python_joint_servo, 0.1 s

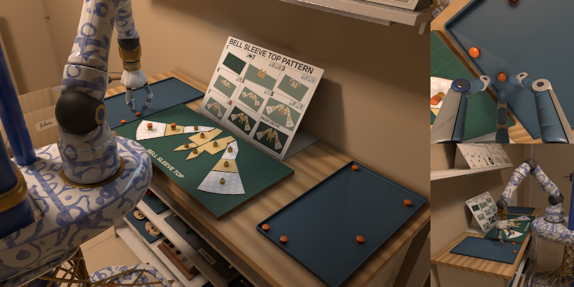R joints -35 36 14 106 -13 40 26, 377 326 44, 0 0 -100, 87 50 0, 28, tips 0 -22 146, 19 11 146, -19 11 146. Torso joints 508. Base. Camera -207 -798 693, 54 63 -55, 76 -65 0
arm.servo_j([-0.614, 0.620, 0.238, 1.854, -0.219, 0.692, 0.458])
arm.gripper.move(0.028)
arm.move_thumb(0.000, -0.022, 0.146)
arm.move_index(0.019, 0.011, 0.146)
arm.move_middle(-0.019, 0.011, 0.146)
torso.move(0.508)
base.move(0.000, 0.000, 0.000)

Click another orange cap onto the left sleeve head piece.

arm.servo_j([-0.623, 0.649, 0.228, 1.858, -0.228, 0.657, 0.467])
arm.move_middle(-0.020, 0.011, 0.146)
